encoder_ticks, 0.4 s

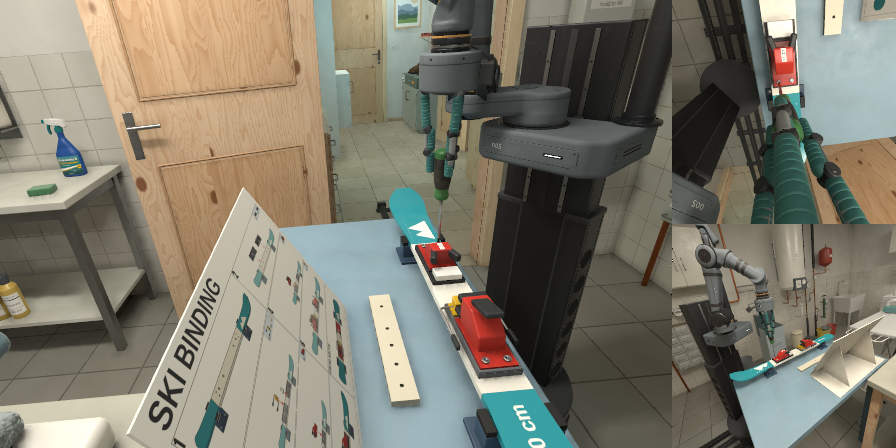R joints 34 -62 1 126 -17 62 -83, 407 25 239, 0 0 -100, 100 8 -1, 31. Torso joints 844. Base. Camera 960 476 471, -49 -75 -45, -81 58 -7
2440,1340,2062,3484,1856,2753,1098,31,844,0,0,2048

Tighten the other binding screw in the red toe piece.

2414,1368,2055,3497,1858,2749,1707,16,843,0,0,2048
